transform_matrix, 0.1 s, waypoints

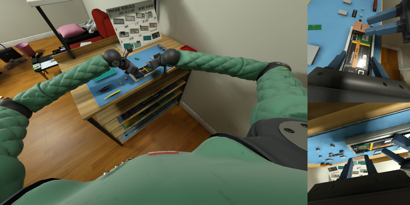R 729 -154 63, 72 32 -62, -41 91 0, 34. L 702 -57 39, 28 -61 -74, -91 -42 0, 75. Base. Camera 128 -18 506, 54 -13 -83, -24 -97 0
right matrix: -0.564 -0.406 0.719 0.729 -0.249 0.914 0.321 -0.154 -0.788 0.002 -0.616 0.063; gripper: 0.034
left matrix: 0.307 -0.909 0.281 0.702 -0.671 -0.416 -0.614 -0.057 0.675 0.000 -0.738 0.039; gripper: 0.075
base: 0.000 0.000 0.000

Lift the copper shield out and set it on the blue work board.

right matrix: -0.565 -0.410 0.716 0.793 -0.252 0.912 0.323 -0.179 -0.786 0.002 -0.619 0.064; gripper: 0.032
left matrix: 0.303 -0.912 0.276 0.702 -0.679 -0.410 -0.609 -0.058 0.669 -0.002 -0.743 0.033; gripper: 0.070
base: 0.000 0.000 -0.001
